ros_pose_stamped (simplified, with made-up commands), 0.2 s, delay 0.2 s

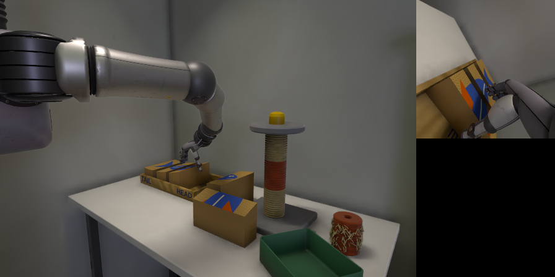R 592 -3 828, 19 13 -97, 4 99 14, 81, tips 13 -7 104, 18 86 105, 3 86 106, -11 86 102. Base. Camera -92 -625 1090, 77 61 -17, 62 -79 -1
pose: {position: {x: 0.5918, y: -0.0035, z: 0.8282}, orientation: {x: 0.025, y: 0.993, z: 0.069, w: 0.094}}
gripper: {position: 0.0806}
thumb: {thumb_x: 0.0127, thumb_y: -0.0075, thumb_z: 0.1040}
index: {index_x: 0.0179, index_y: 0.0857, index_z: 0.1054}
middle: {middle_x: 0.0033, middle_y: 0.0865, middle_z: 0.1058}
ring: {ring_x: -0.0109, ring_y: 0.0857, ring_z: 0.1023}
base: {forward: 0.0000, left: 0.0000, turn_left: 0.000}

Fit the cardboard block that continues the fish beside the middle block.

pose: {position: {x: 0.5677, y: -0.0572, z: 0.8719}, orientation: {x: 0.138, y: 0.986, z: 0.054, w: 0.070}}
thumb: {thumb_x: 0.0127, thumb_y: -0.0110, thumb_z: 0.1026}
index: {index_x: 0.0179, index_y: 0.0890, index_z: 0.1038}
middle: {middle_x: 0.0033, middle_y: 0.0891, middle_z: 0.1055}
ring: {ring_x: -0.0108, ring_y: 0.0897, ring_z: 0.1021}
base: {forward: 0.0000, left: -0.0002, turn_left: 0.000}
